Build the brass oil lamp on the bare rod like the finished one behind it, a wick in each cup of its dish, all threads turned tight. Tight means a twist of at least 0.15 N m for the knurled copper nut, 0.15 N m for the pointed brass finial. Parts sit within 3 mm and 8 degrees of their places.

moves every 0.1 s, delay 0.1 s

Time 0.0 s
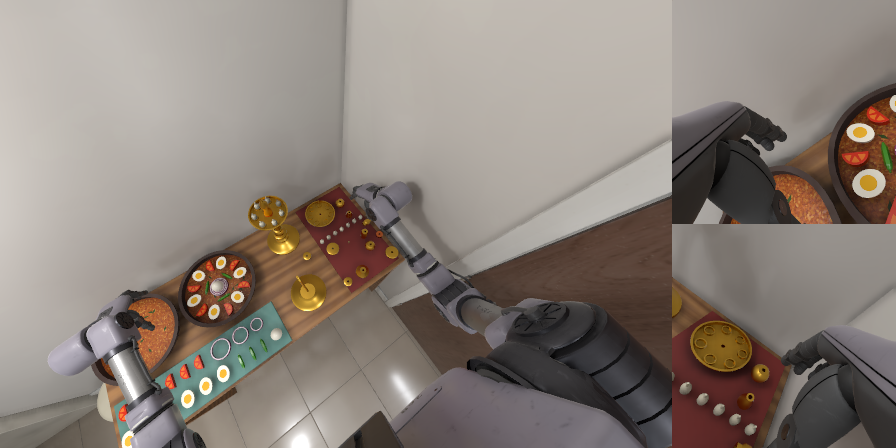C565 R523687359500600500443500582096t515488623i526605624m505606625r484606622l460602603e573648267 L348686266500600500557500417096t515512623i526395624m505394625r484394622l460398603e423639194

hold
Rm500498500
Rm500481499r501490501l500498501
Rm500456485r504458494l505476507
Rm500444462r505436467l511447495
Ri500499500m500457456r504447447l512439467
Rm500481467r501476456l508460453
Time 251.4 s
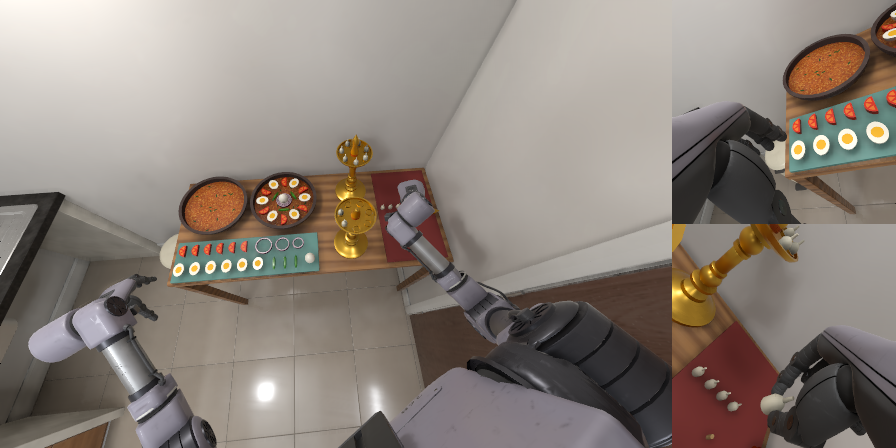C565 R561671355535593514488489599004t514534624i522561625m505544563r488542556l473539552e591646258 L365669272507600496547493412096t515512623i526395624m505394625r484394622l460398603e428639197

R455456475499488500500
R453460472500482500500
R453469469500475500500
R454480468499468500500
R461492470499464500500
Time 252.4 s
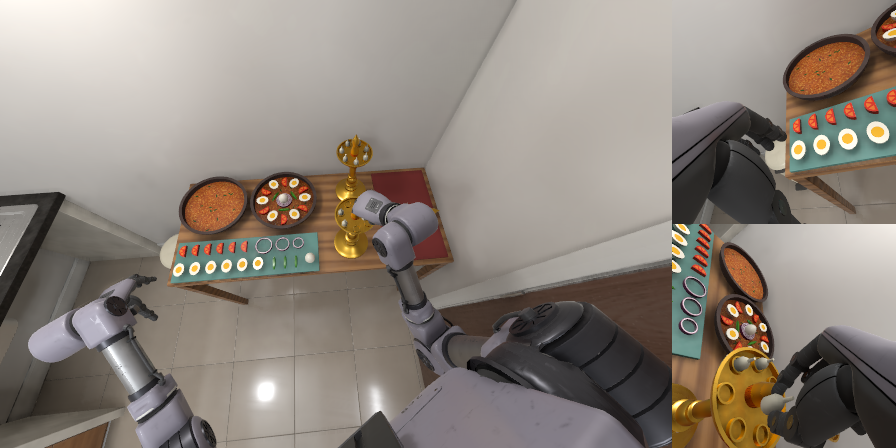C565 R519650328506592538408490538004t514534624i522561625m505545562r488542556l472540551e571652244 L365669271507600496547493412096t515512623i526395624m505394625r484394622l460398603e428639197

R493513494498473501500
R497510498499482501500
R499505500499491501500
R499502501
R499501501t503510498r500501500l500501500
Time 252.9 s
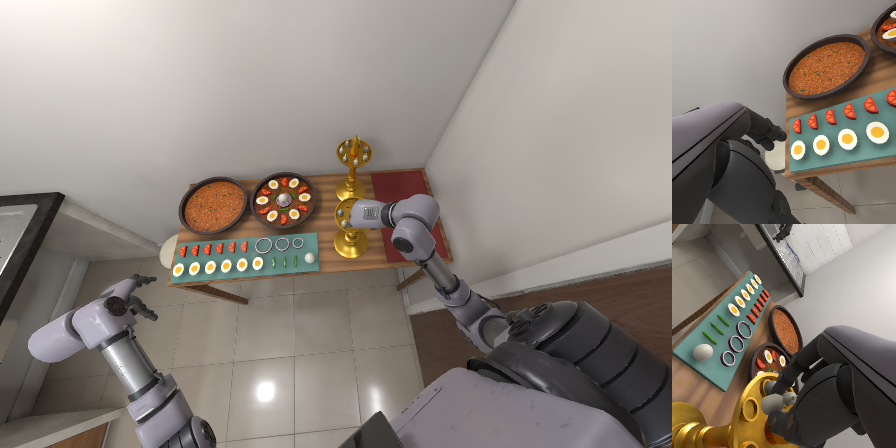C565 R516655325492593537401490503004t514534624i522561625m505545562r488542556l472540551e589648253 L365669272507600496547493412096t515512623i526395624m505394625r484394622l460398603e428639197

hold
R501501500
R501504500
R501508500
R500511500
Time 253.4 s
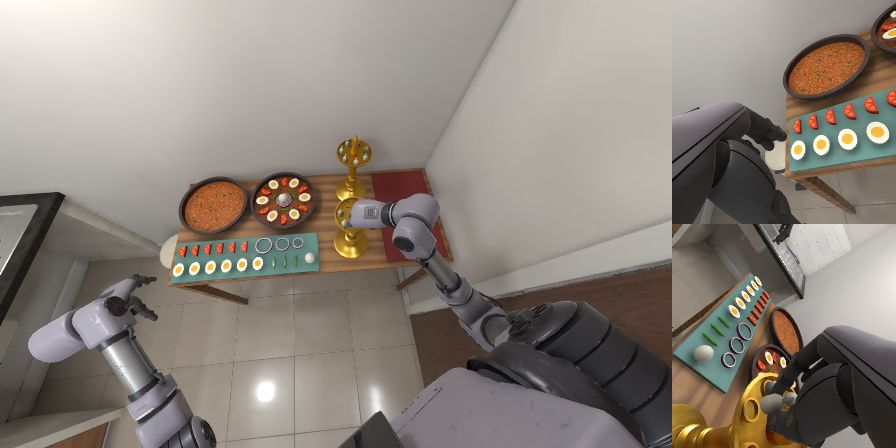C565 R516656325492593537401490503004t515534624i522561625m505545562r488543556l472541551e590647253 L365669272507600496547493412096t515512623i526395624m505394625r484394622l460398603e428639197

R500512500
R500511500
R500509501
R500505500
hold
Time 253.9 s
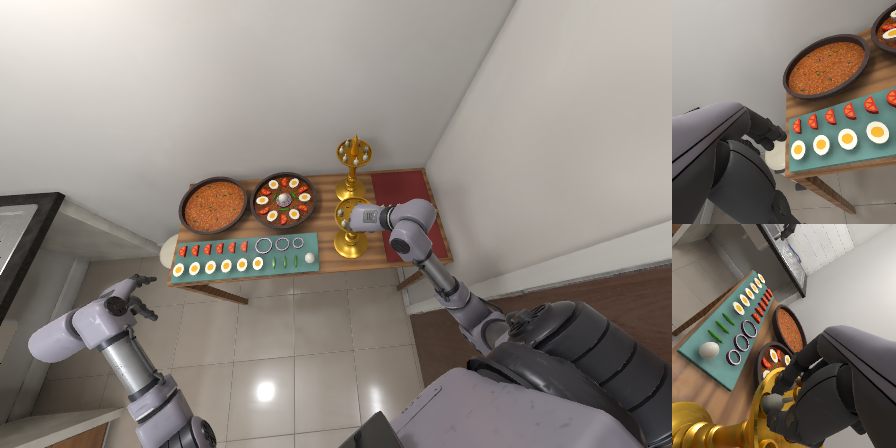C565 R516661326492593537401490503004t515534624i522561625m505545562r488543556l472541551e589648250 L365669271507600496547493412096t515512623i526395624m505394625r484394622l460398603e428639197

hold
hold
Rt502505498i500495498
Rt500501500i500499500
Rt500499500i500501500
hold
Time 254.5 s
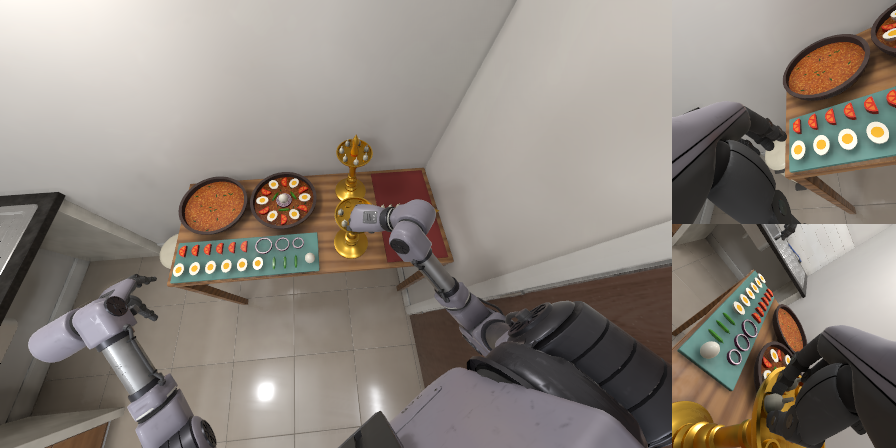C565 R516662325492593537401490503007t514532624i522563625m505545562r488543556l472541551e589648250 L365669272507600496547493412096t515512623i526395624m505394625r484394622l460398603e428639197

Rt500499500i500501500
Rt500499500i500501500
Rt500495500i500505500m500500501
Rt501494500i501506500m500499505r500498504l500498504
Ri500504500m500499506r500499505l500499504
Ri500501500m500500506r500499505l500499504
R500493500t500499500i500499500m500500506r500499506l500499504
R500481500m500499505l500499504
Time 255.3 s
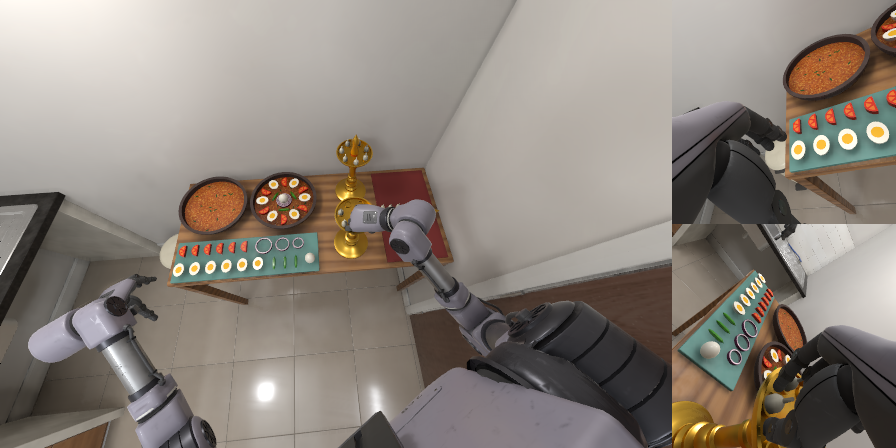C565 R516662325492593537401490503015t515526624i522568625m505544568r488542560l473539555e589648250 L365669272507600496547493412096t515512623i526395624m505394625r484394622l460398603e428639197

R501475501501505500500m500499504r500499504l500499503
R501478502502514500500l500499502
R504484503502524499500
R510487507502532499500
R519490512503537498500
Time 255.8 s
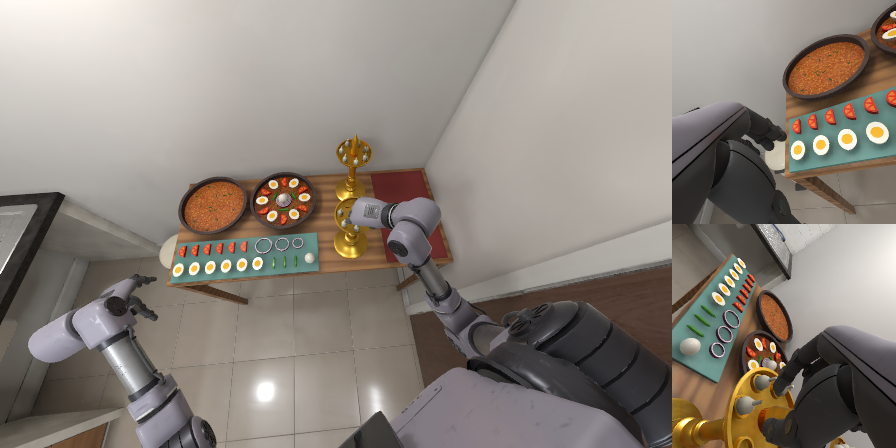C565 R518651327502592540405490529014t515526624i522567625m505543574r489540566l473537559e570652243 L364669271506600496547493412096t515512623i526395624m505394625r484394622l460398603e428639197

R528493516503539498500
R534498519502540497500
R540503522502540496500
R545512525502539496500
R549522527502536496500
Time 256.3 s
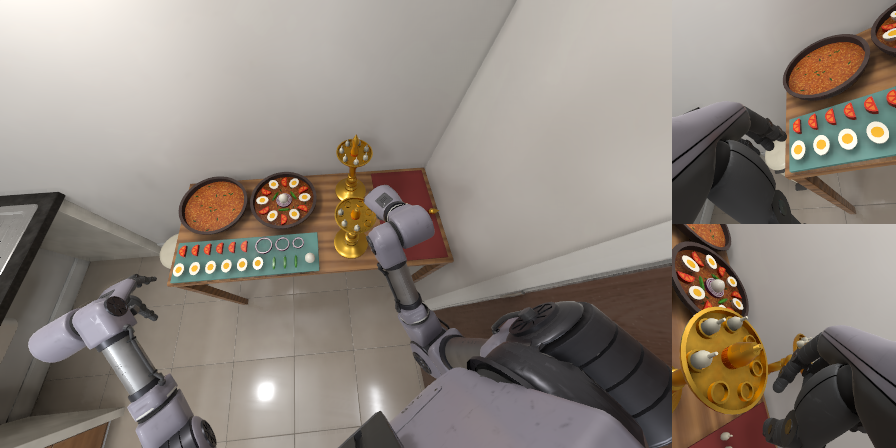C565 R537649336531590530447490584014t515526624i522567625m505543574r489540566l473537559e562653243 L365669272506600496547494412096t515512623i526395624m505394625r484394622l460398603e428639197

R551532527502531496500
R550539526502523497500
R547545525501516497500
R546549525501511498500
R544549524501507498500
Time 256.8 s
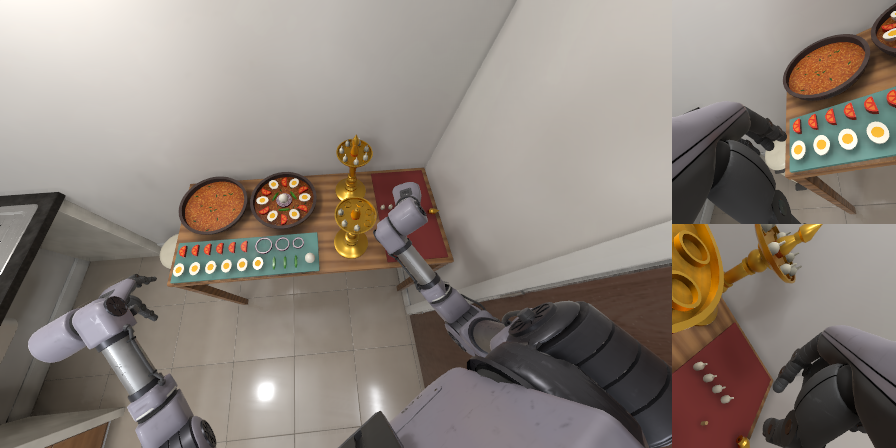C565 R563669350546588514489490599014t515526624i522567625m505543574r489540566l473537559e588648253 L365669272507600496547493412096t515512623i526395624m505394625r484394622l460398603e428639197

R543549523500504499500
R544549525500503499500
R545550526500503499500
R545548525501503499500
R544545524501502500500
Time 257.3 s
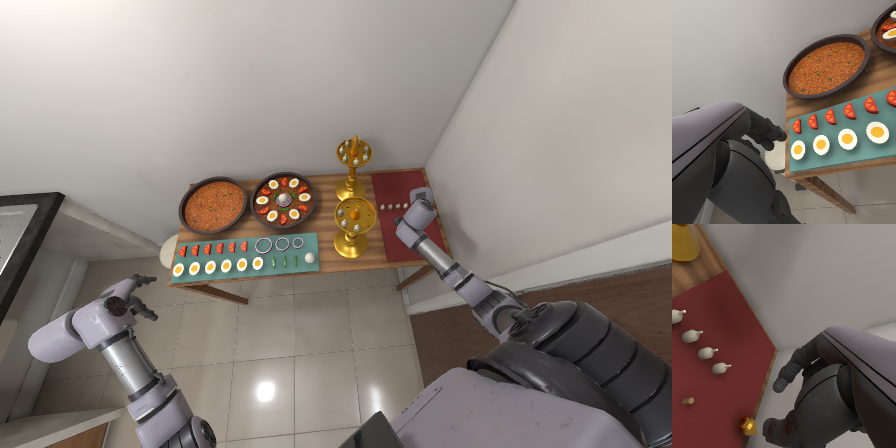C565 R584693362549587510497490599014t515526624i522567625m505543574r489540566l473537559e597643260 L365669272507600496547493412096t515512623i526395624m505394625r484394622l460398603e428639197

R539539521500501500500
R532530517500501500500
R521519511501501500500
R513511506
R506505503
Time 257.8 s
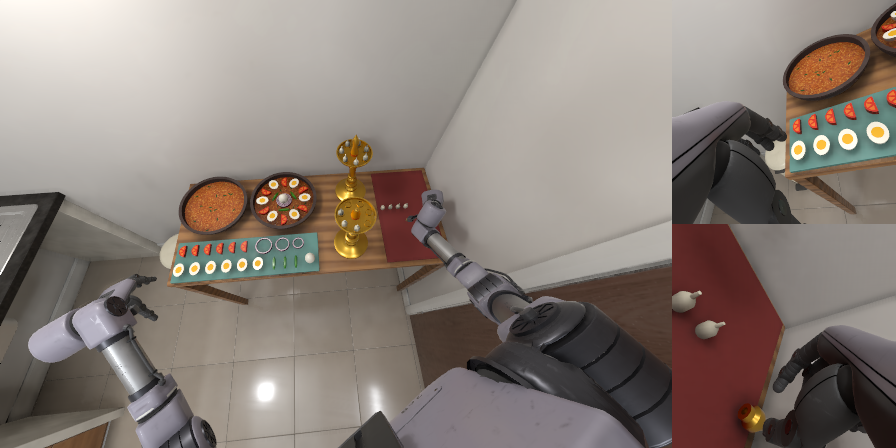C565 R603711372549587509500490599014t515526624i522567625m505543574r489540566l473537559e595641270 L365669271506600496547493412096t515512623i526395624m505394625r484394622l460398603e428639197

hold
hold
hold
Rt500496500i500503500
Rt500493500i501507500
Rt500490500i501510500
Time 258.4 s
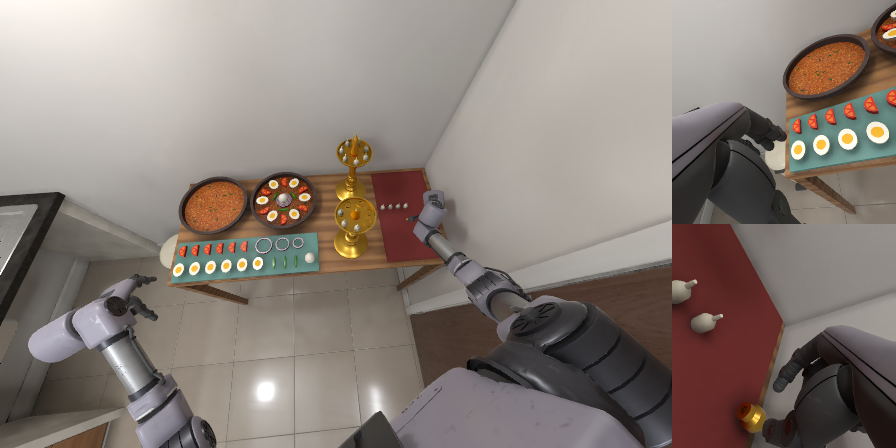C565 R604712372549587509500489599019t515523625i523570625m505543574r489540566l473537559e595641270 L365669272507600496547493412096t515512623i526395624m505394625r484394622l460398603e428639197

Rt500491500i501509500
hold
hold
hold
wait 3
R507508501t500505500i500497500
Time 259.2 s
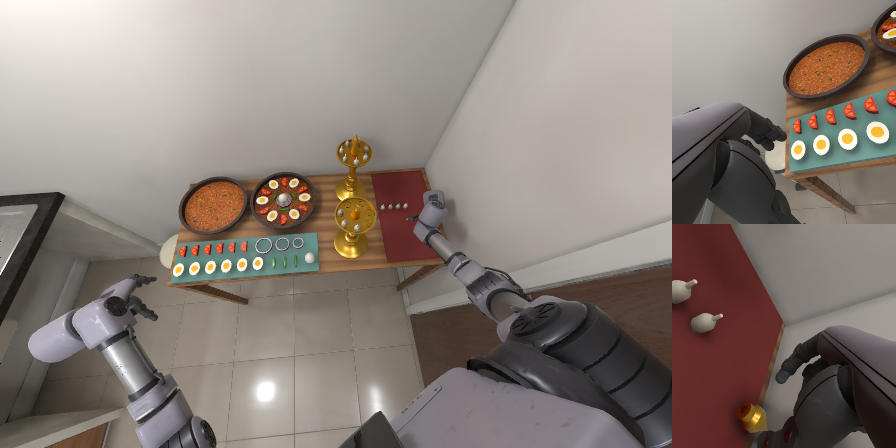C565 R604712372549587509500489599032t515514625i523579625m505543574r489540566l473537559e595641270 L365669272507600496547493412096t515512623i526395624m505394625r484394622l460398603e428639197

R514516502500501500500t500507500i499495500
R514519502
R509518501t500505500i500495500
R504516500t500504500i500495500
R502512500t500504500i500495500
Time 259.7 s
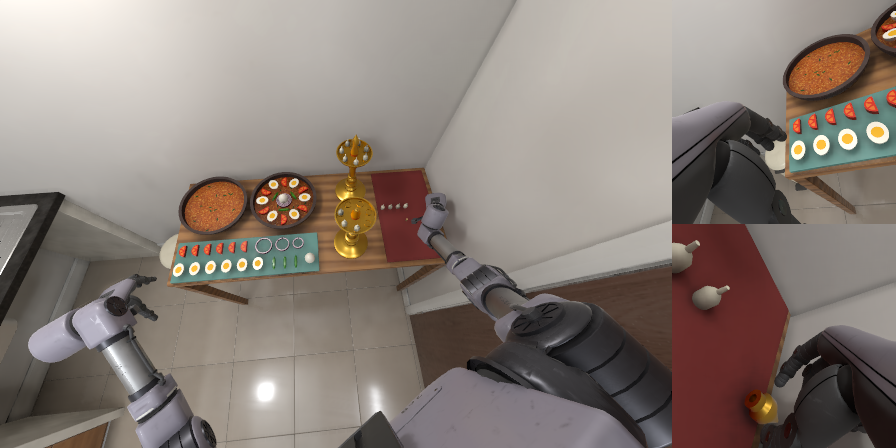C565 R609720373549587509501490599023t515521625i523574625m505543574r489540566l473537559e592641274 L365669272506600496547493412096t515512623i526395624m505394625r484394622l460398603e428639197

R500507500t500504500i500495500
Rt500504500i500495500
Rt500505500i500495500
Rt500505500i500495500
Rt500505499i499495499
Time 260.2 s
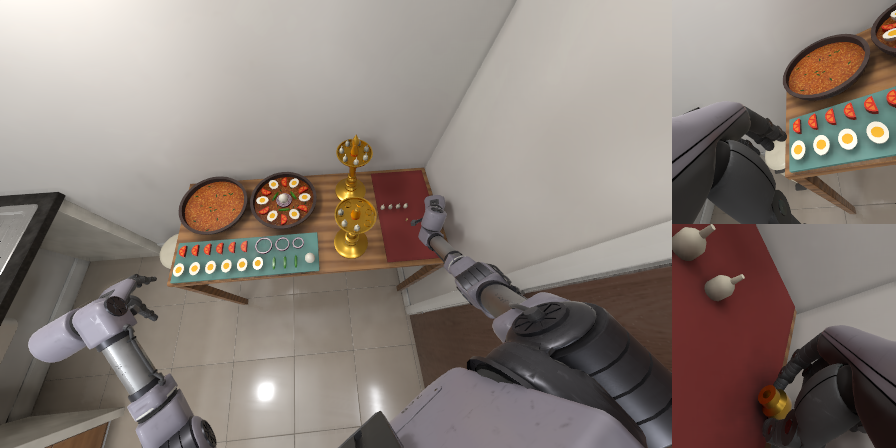C565 R609723373549587509501489599013t515526625i522566626m505543574r489540566l473537559e589641276 L365669272507600496547493412096t515512623i526395624m505394625r484394622l460398603e428639197

Rt502516495i499484495m500500498r500500498l500500498
Rt503527490i498474489m500500497r500500497
Rt504530488i498471487m500500497l500500497
Rt505530488i498469486m500500497r500500497
R500498501m500500497r500500497l500500498
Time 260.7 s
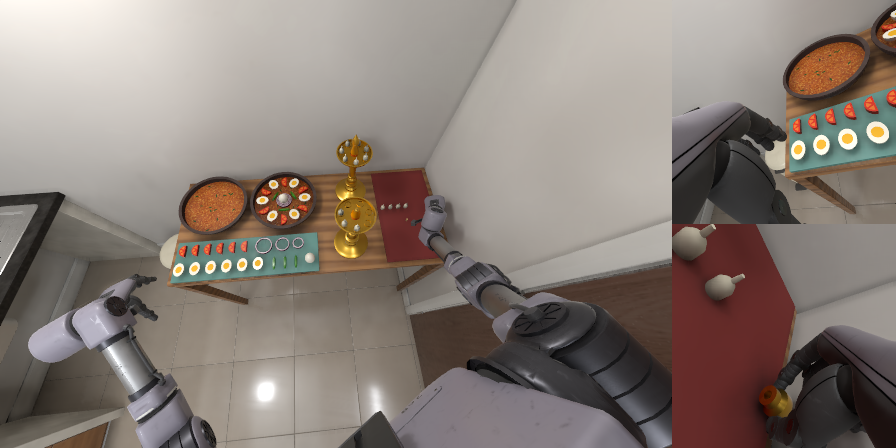C565 R609723373549587509501490599009t512530624i522565626m505543571r489540563l473537557e589641276 L365669271507600496547493412096t515512623i526395624m505394625r484394622l460398603e428639197

R500496500m500500497l500500498
R501489500m500500497r500500497l500500498
R500484500
R493485499t508529488m500500497r500501497l500501498
R485490498
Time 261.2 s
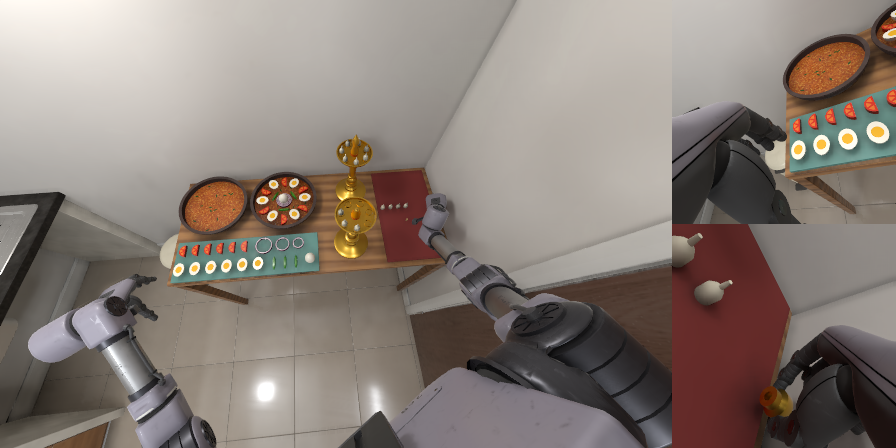C565 R609719373549587509501489599009t512530624i522564626m505544567r489541559l473537554e592641273 L365669271507600496547493412096t515512623i526395624m505394625r484394622l460398603e428639197

R475495496500499500500
R468498495m500501498r500501499l500501498
R474501496
R483501498
R494500500
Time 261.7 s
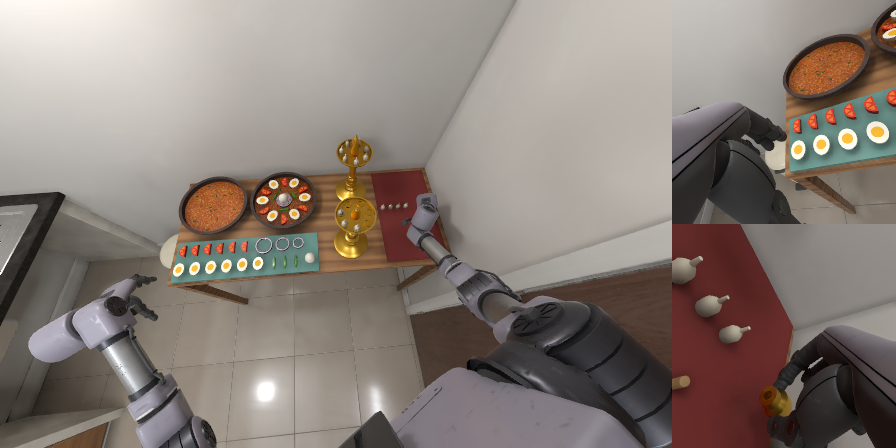C565 R597716371549587509500489599010t513530624i522565626m505544564r488542557l473539552e589644270 L365669271506600496547493412096t515512623i526395624m505394625r484394622l460398603e428639197

R498500500t508529488i497469485r500501499l500501499
hold
hold
B499501500
B493507495
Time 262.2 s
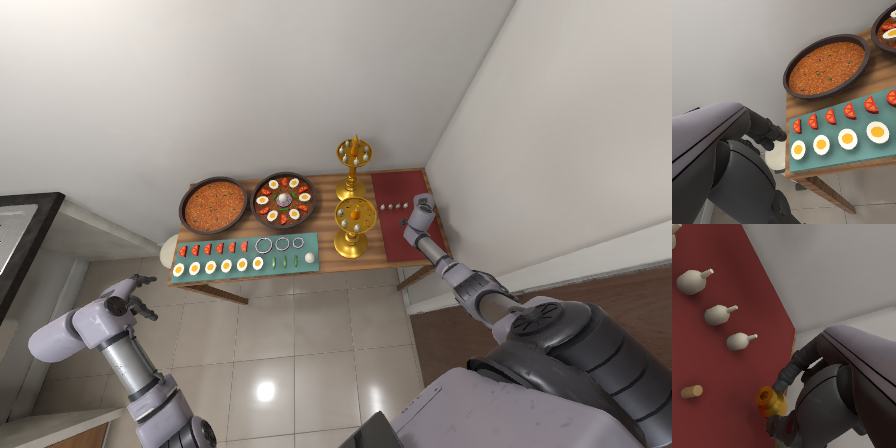C565 R595717371549587509500489599010t513530624i522564626m505545563r488543556l472540550e588644270 L365669271507600496547493412096t515512623i526395624m505394625r484394622l460398603e428639197

B483517487
B473527479
B466534475
B465535474
Rt508529488 B471529478
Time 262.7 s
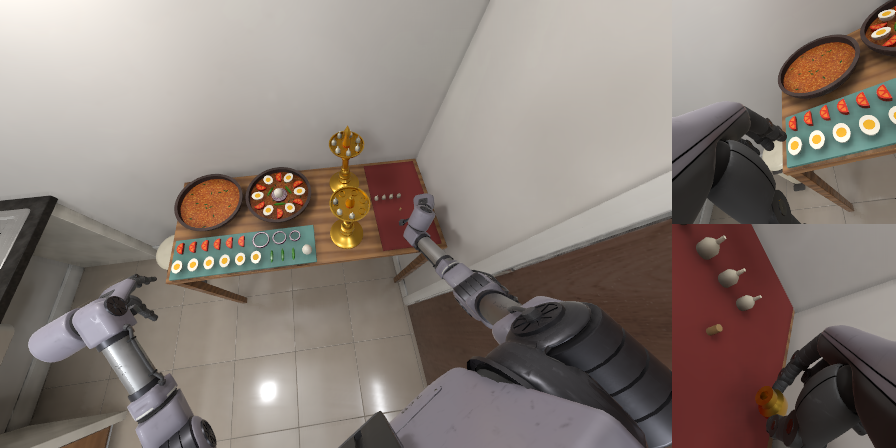C565 R598716365549587509501489599010t513530624i522564626m505545563r488543556l472540550e589643264 L366668268507600496546493412096t515512623i526395624m505394625r484394622l460398603e429638193

B482519486
hold
hold
hold
hold
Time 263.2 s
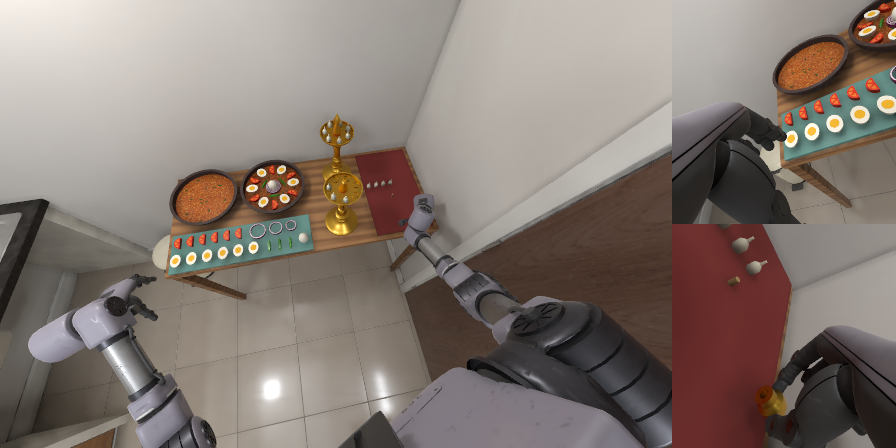C565 R595717371549587510499489599010t514530624i522564626m505545563r488543556l472540550e588644269 L365669271507600496547494412096t515512623i526395624m505394625r484394622l460398603e428640197

hold
R500500500
hold
hold
R485498498
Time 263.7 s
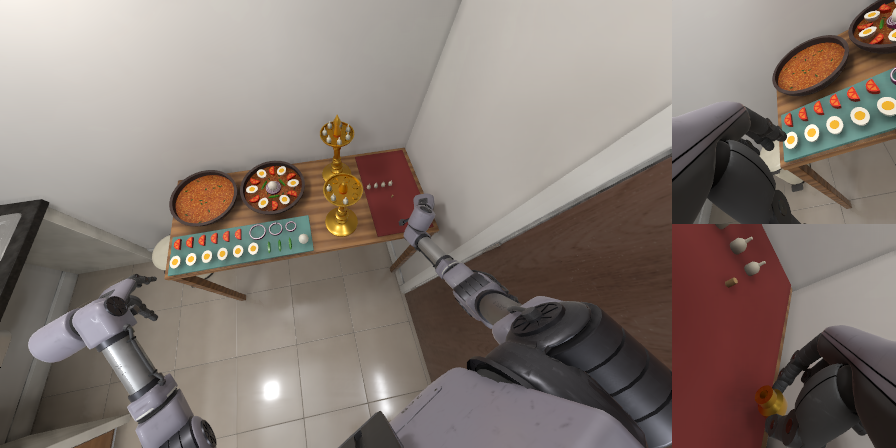C565 R595717370549587509500489599010t514530624i522564626m505545563r488543556l472540550e588644269 L365670270507600496547493412096t515512623i526395624m505394625r484394622l460398603e428640196

R467497496
R449496494500499500500
R439496492500498500500
R434497491500497500500
R438500490
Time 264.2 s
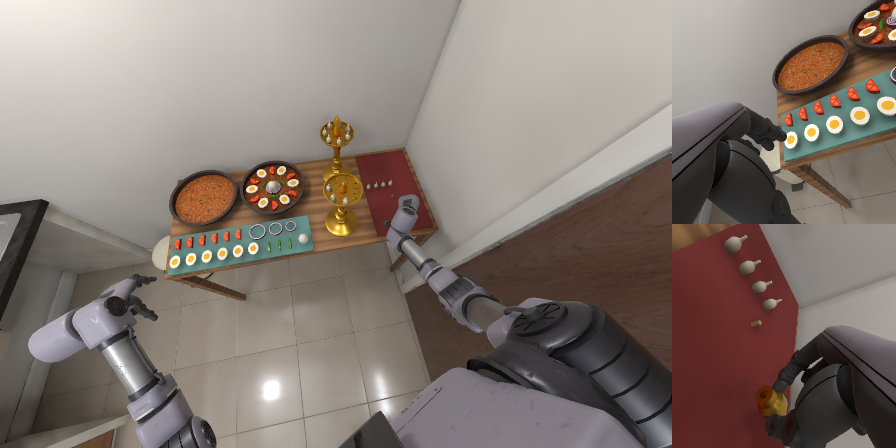C565 R576716368549587510498489599010t515530624i522564626m505545563r488543556l472540550e577648266 L365670270507600496547493412096t515512623i526395624m505394625r484394622l460398603e428640196

R451502492500498500500
R468503495500498500500
R485503497
hold
R500500500
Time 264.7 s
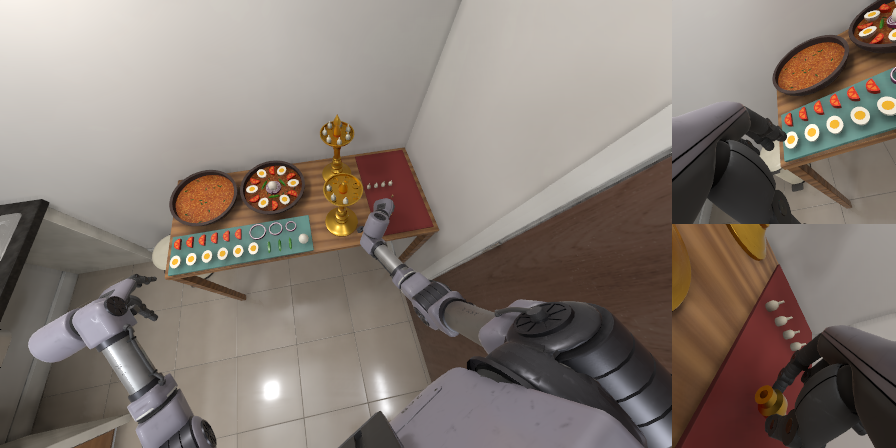C565 R553716364549586512495489599010t515530624i522564626m505545563r488543556l472540550e562650264 L365670270506600496547493412096t515512623i526395624m505394625r484394622l460398603e428640196

hold
R500500500
R500504500
R501508500
R500510500
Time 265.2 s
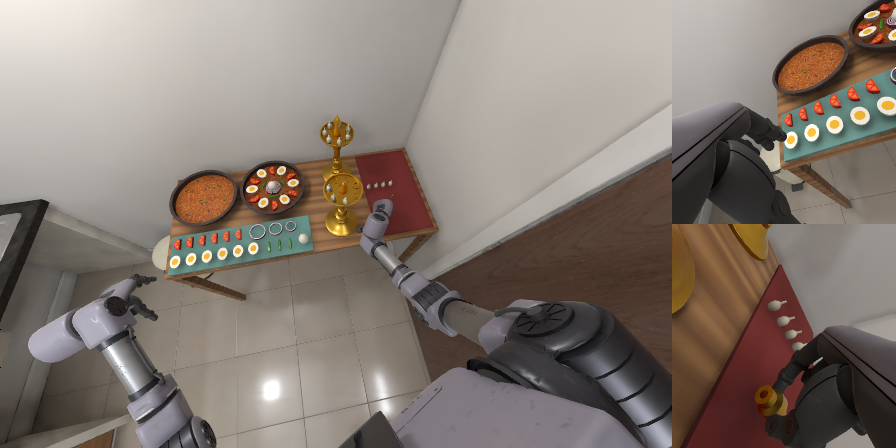C565 R553718364549587512495489599010t515530624i522564626m505545563r488543556l472540550e562650264 L365670270507600496547493412096t515512623i526395624m505394625r484394622l460398603e428640196

R500511500
R500509500
R500506500
R500503501
R500502500
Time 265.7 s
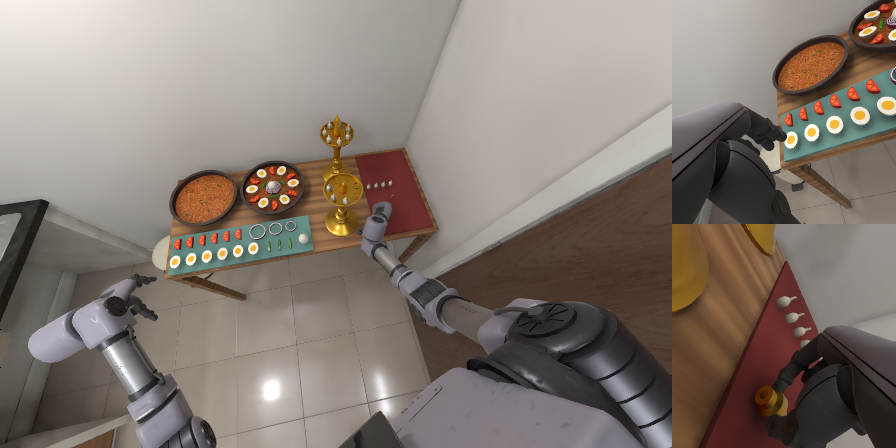C565 R553722364549586512495489599010t514529624i522564625m505545563r488543556l472540550e561650266 L365670270507600496547493412096t515512623i526395624m505394625r484394622l460398603e428640196

Rt509530488
hold
R500500500
hold
hold
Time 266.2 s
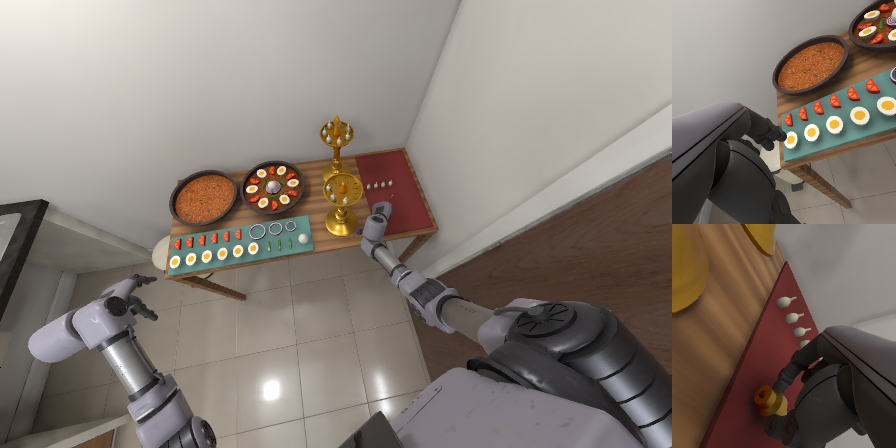C565 R553722364549587512495489599010t516529624i522564625m505545563r488543556l472540550e561649266 L365670270507600496547493412096t515512623i526395624m505394625r484394622l460398603e428640196

hold
R500500500
hold
hold
Rt506530488
hold
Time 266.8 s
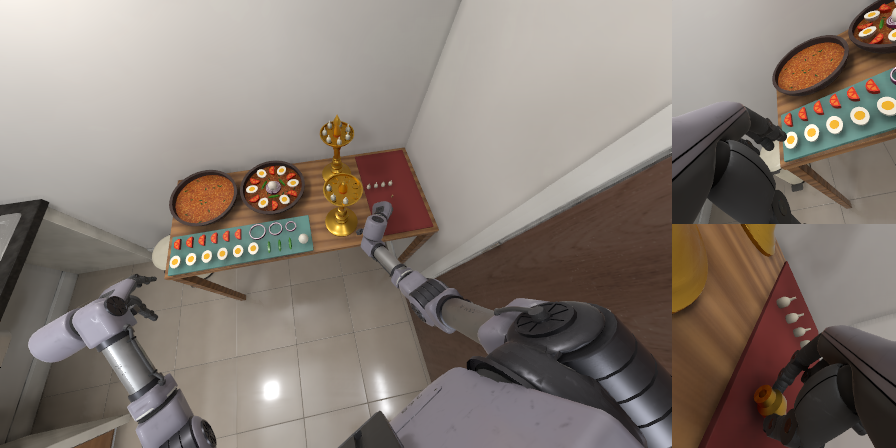C565 R553722364549586512495489599010t516529624i522564625m505545563r488543556l472540550e561649266 L365670270507600496547493412096t515512623i526395624m505394625r484394622l460398603e428640196

hold
hold
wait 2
Rt503517495i498482493
Rt500502500i500498500
Rt500499500i500501500
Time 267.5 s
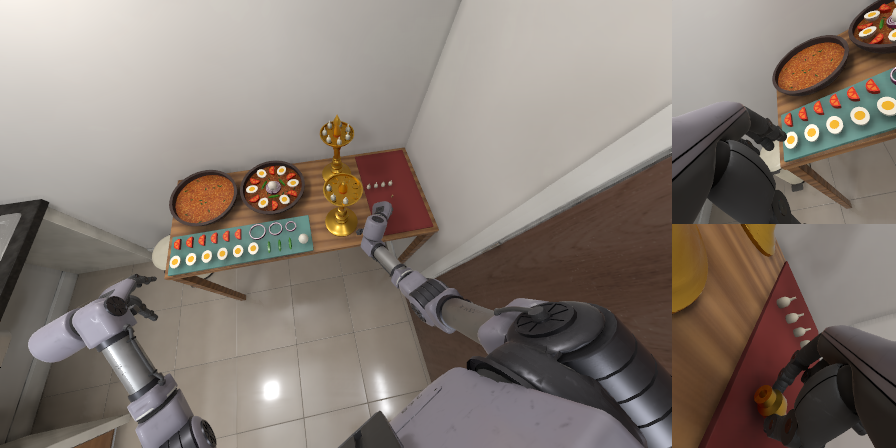C565 R553722364549587512495489599011t515528624i522564626m505545563r488543556l472540550e561649266 L365670270507600496547493412096t515512623i526395624m505394625r484394622l460398603e428640196

hold
Rt501500500i500501500
Rt501500500
Rt501496500i501504500
Rt500492499i501508499m500499505r500498504l500498504
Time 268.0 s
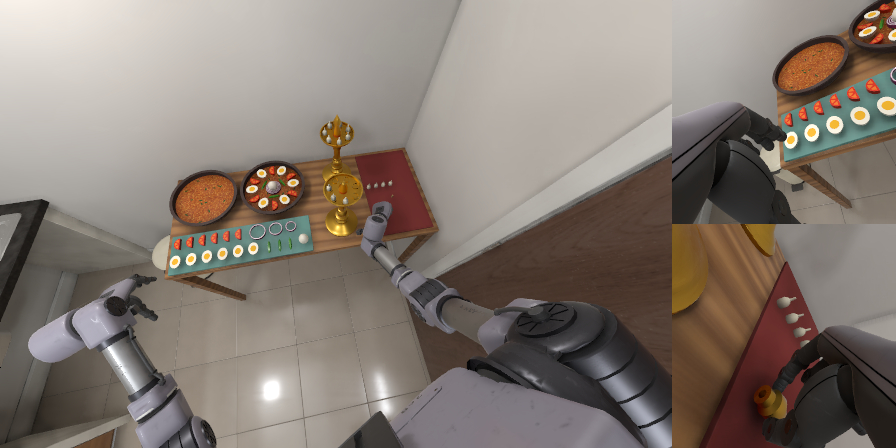C565 R553722364549587512495489599015t516526625i522567626m505545563r488543556l472540550e561649266 L365670270507600496547493412096t515512623i526395624m505394625r484394622l460398603e428640196

Rt500491500i501508500m500500506r500497506l500499505
Rt499495500i500504500m500500506r500498507l500500506
Rt499499500m500500506r500499506l500499505
Rm500499505r500500504
R500500500499500502500r500500503l500499503
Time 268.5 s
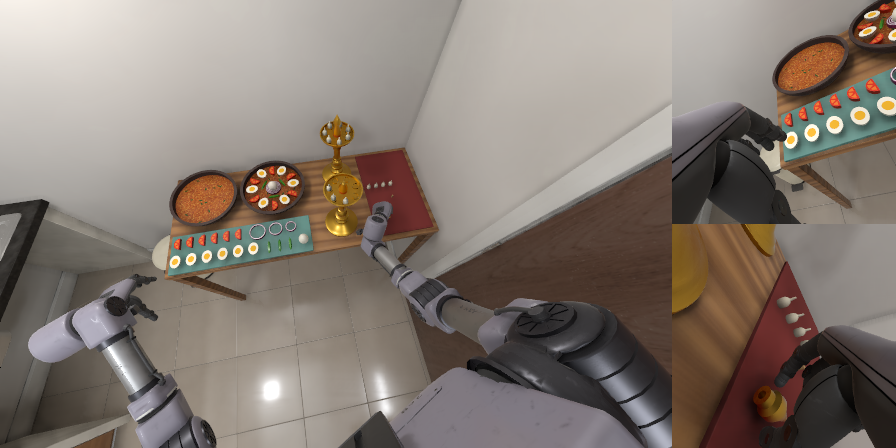C565 R553722364549587512495489599026t515518624i523574626m505544571r489540564l473538557e561649266 L365670270507600496547493412096t515512623i526395624m505394625r484394622l460398603e428640196

R501501500498500506500m500500502
R503502501498500513500l500500501
R505501501496500521500
R506500501495499527500
R506500501494499531500
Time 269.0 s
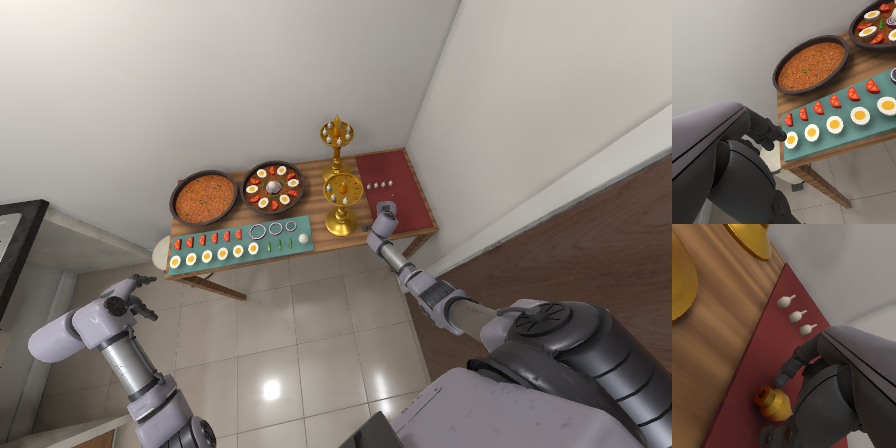C565 R553723364526596507497493600025t515519624i523574626m505544574r489540566l473538560e566650265 L365670270507600496547493412096t515512623i526395624m505394625r484394622l460398603e428640196

R506501501493499533500
R505501501493499533500
R505501501494500531500
R504502500494500528500
R504503500494500524500
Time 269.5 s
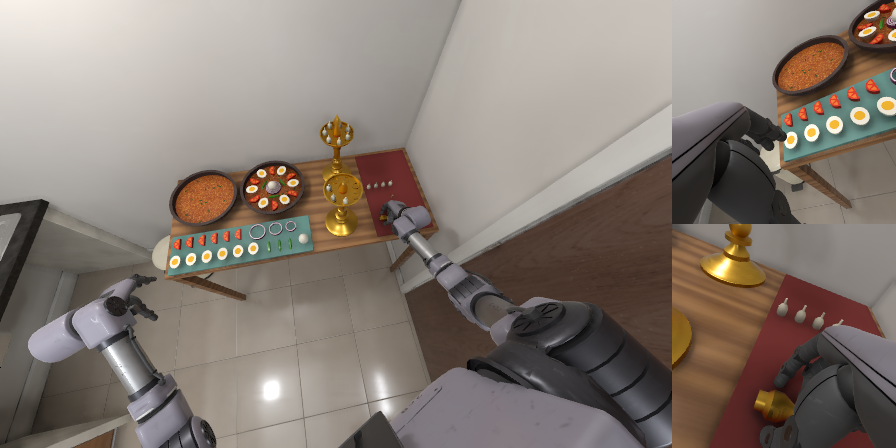C565 R554724364469595496496503600025t515519624i523574626m505544574r489540566l473538560e585646268 L365670270507600496547493412096t515512623i526395624m505394625r484394622l460398603e428640196

R504503501495500523500
R503503501495500522500
R502502501496500519500
R501500501498500511500
hold
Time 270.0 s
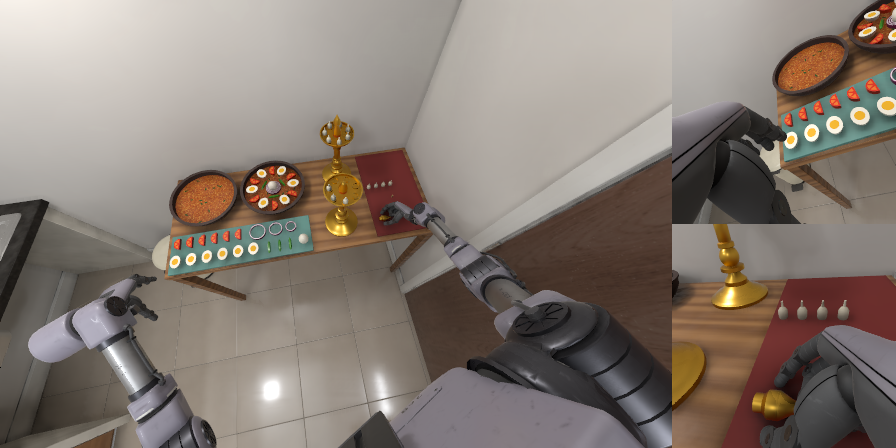C565 R555724364436576490494508599025t515519624i523574626m505544574r489540566l473538560e592639279 L365670270507600496547493412096t515512623i526395624m505394625r484394622l460398603e428640196

hold
hold
hold
R499500499500502500500i500499500
R499500498500503500500t500504500i499496500
Ri499495500
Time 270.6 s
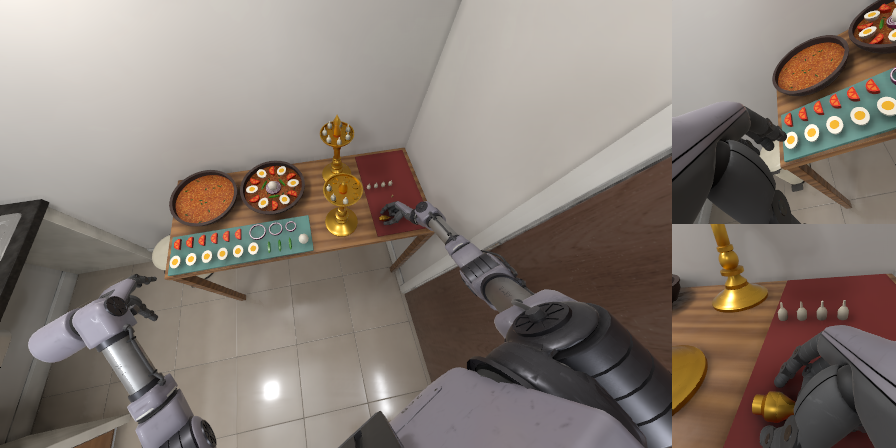C565 R554724364435576490495509600025t515519624i523573626m505544574r489540566l473538560e592639278 L365670270507600496547493412096t515512623i526395624m505394625r484394622l460398603e428640196

Rt500504500i499495500
R500499501t500504500i499495500
Ri499495500
Rt500503500i499495500
Rt500503500i499494500
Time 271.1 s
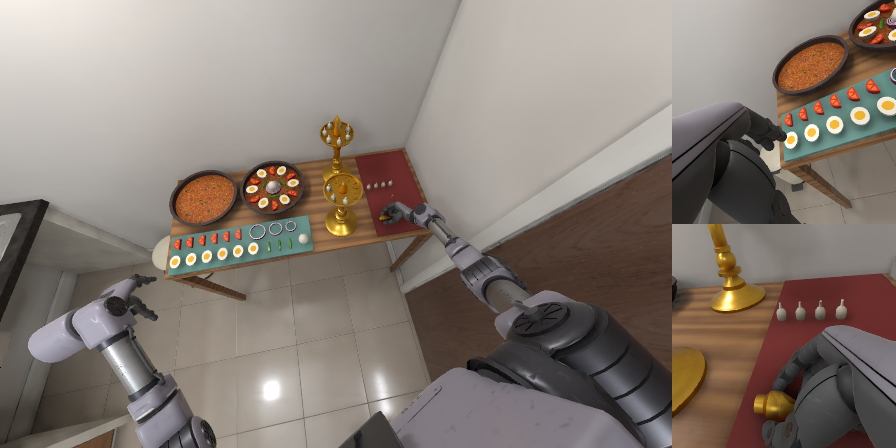C565 R554724364435576491496509600015t515525624i522566626m505544574r489540566l473538560e593639278 L365670270507600496547493412096t515512623i526395624m505394625r484394622l460398603e428640196

Rt500501500i500499500
Rt501510498i499489496m500500499r500500499l500500499
Rt502522494i498479491m500500497r500500497l500500497
Rt504531489i498471486
Rm500500497r500500497
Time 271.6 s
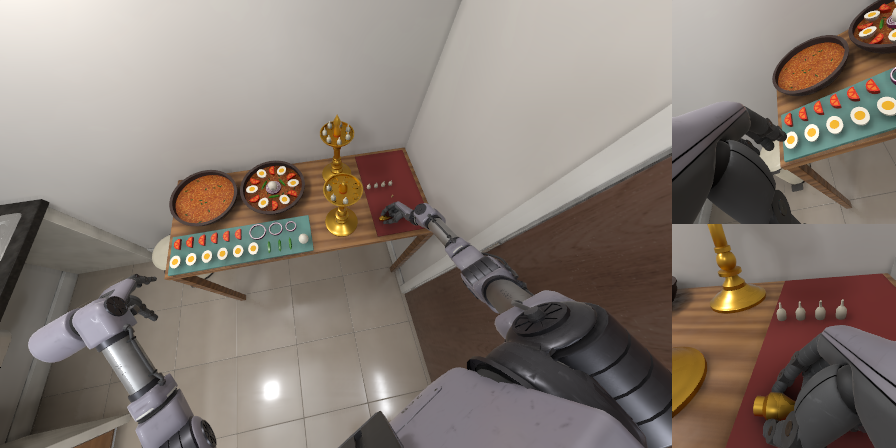C565 R554724364435576491496509600012t514526624i522562625m505544572r489541564l473538558e593639278 L365670270507600496547493412096t515512623i526395624m505394625r484394622l460398603e428640196

Rt506531489i498472487m500500497r500500497l500500498
Rm500500497l500500498
Rt507530489i498471486m500500497r500500497l500500498
Rm500500497r500501497l500500498
hold
